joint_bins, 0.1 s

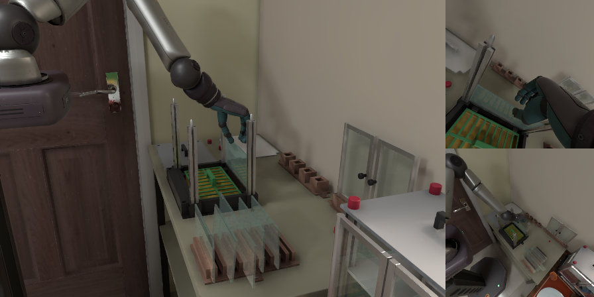R joints -38 63 -44 112 -30 -36 63, 579 25 155, 13 0 -99, 99 -1 13, 15, tips 14 32 124, 21 62 125, 3 62 126, -13 62 122, -27 68 109. Torso joints 838. Base. Camera 245 -941 506, 27 90 -35, 96 -29 -1

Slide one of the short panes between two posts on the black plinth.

126 118 121 134 126 125 125 40 128 128 128 128 128 128 128 128 128 128 128 128 128 128 128 128 128 128 128
